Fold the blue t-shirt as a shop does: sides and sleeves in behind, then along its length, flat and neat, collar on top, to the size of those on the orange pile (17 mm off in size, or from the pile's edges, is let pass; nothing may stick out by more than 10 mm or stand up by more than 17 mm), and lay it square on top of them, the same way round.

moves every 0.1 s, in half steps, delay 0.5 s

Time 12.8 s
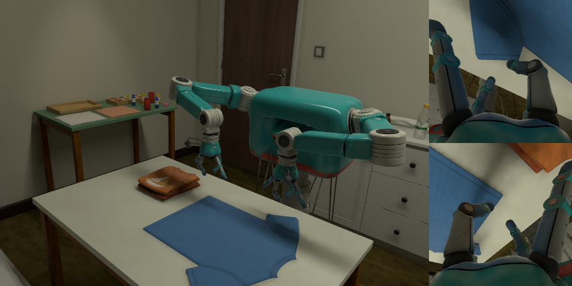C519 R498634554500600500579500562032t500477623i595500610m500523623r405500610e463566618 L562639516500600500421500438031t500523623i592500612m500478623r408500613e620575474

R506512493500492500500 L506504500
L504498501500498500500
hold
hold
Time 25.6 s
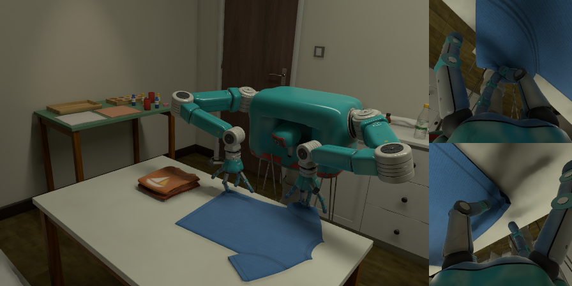C519 R521653563501600500561499579044t500471623i596500608m500529623r405500609e466581608 L587654532506600506434509425000t500506624i575500622m500493623r420500621e626586472

R500504500
R500506500
R500506500
R502504501
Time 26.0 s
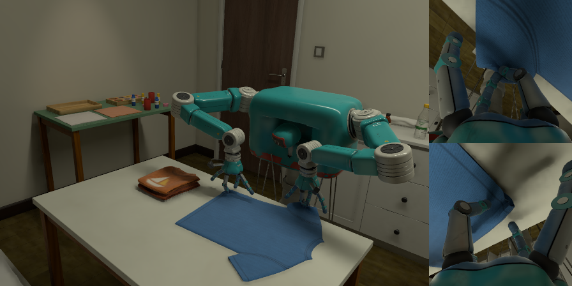C519 R520654561501600501559499581044t500471623i596500608m500529623r405500610e466581607 L587654532506600506434509425000t500506624i575500622m500493623r420500621e626586472

R501502502
hold
hold
hold
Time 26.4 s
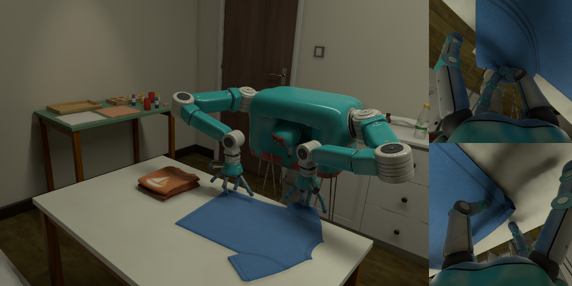C519 R520656561501600501559499580044t500471623i596500608m500529623r405500610e467581607 L587654532506600506434509425000t500506624i575500622m500493623r420500620e626586472

hold
R500500500
R500504500
R502504501
R501504502
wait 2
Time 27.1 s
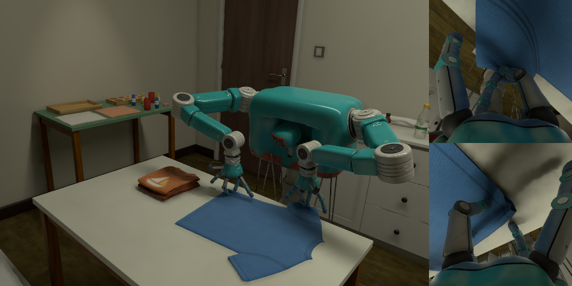C519 R520657561501600500559499580044t500471623i596500608m500529623r405500610e467582606 L587654532506600506434509425000t500506624i575500622m500493623r420500620e626586472

hold
hold
Rt500498501
hold
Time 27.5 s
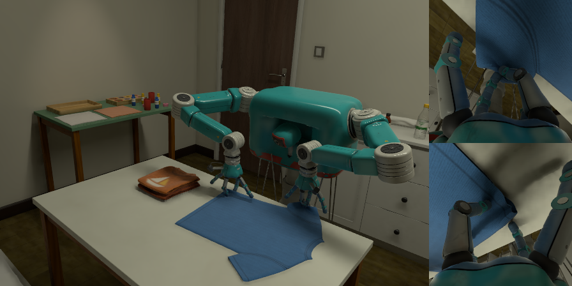C519 R520658561500600500559500580043t500472623i596500608m500529623r405500610e467583606 L587654532506600506434509425000t500506624i575500622m500493623r420500620e626586472

hold
Rt500503501m500495500
Rt500504501
Rm500494500
Rt500505500m500494500
Rt500505500m500494500
Rt500505500m500494500
Rt500505500m500494500
Rt500504500m500494499
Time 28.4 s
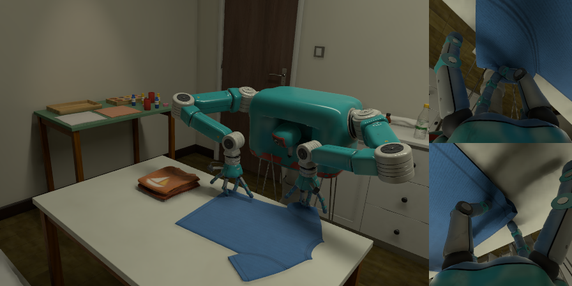C519 R520658561500600500559500580037t500474623i596500608m500525623r405500610e467582606 L587654532506600506434509425000t500506624i575500622m500493623r419500620e626586472

Rt500504500m500494499
Rt500504501m500494500
Rt500504501m500495500
Rt500504500m500495500
